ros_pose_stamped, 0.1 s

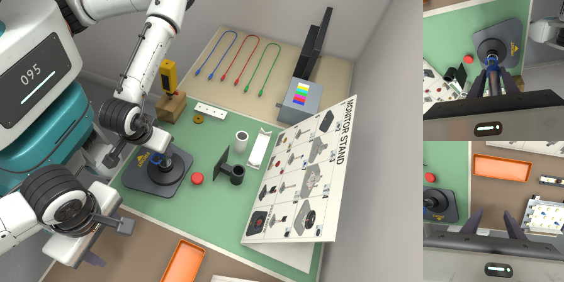R 380 -200 178, 0 0 -100, -8 -100 0, 62. L 362 77 139, 3 37 -93, -100 9 0, 42. Base. Camera 607 -271 770, -16 55 -82, 94 33 4
right_pose: {position: {x: 0.3801, y: -0.1998, z: 0.1778}, orientation: {x: 0.999, y: -0.038, z: 0.002, w: 0.000}}
right_gripper: {position: 0.0617}
left_pose: {position: {x: 0.3620, y: 0.0771, z: 0.1390}, orientation: {x: -0.662, y: 0.726, z: 0.127, w: 0.138}}
left_gripper: {position: 0.0418}
base: {forward: 0.0000, left: 0.0000, turn_left: 0.000}

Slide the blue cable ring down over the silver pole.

right_pose: {position: {x: 0.3801, y: -0.1996, z: 0.1780}, orientation: {x: 0.999, y: -0.038, z: 0.002, w: 0.000}}
left_pose: {position: {x: 0.3620, y: 0.0771, z: 0.1030}, orientation: {x: -0.662, y: 0.726, z: 0.125, w: 0.139}}
left_gripper: {position: 0.0320}
base: {forward: -0.0001, left: 0.0000, turn_left: 0.000}
